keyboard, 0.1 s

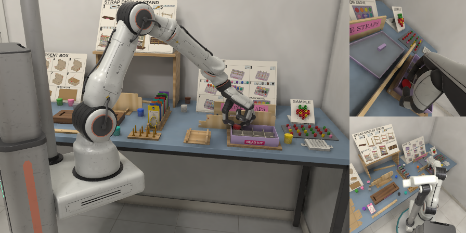R 285 503 1288, -4 100 1, 100 4 -6, 13, tips 24 42 155, 25 89 157, 9 62 96, -14 59 85, -30 57 77. Base. Camera 543, 0 34 94, 100 -1 0

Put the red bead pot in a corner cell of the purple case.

> z4 thumb 0 -1 0 index 0 1 0
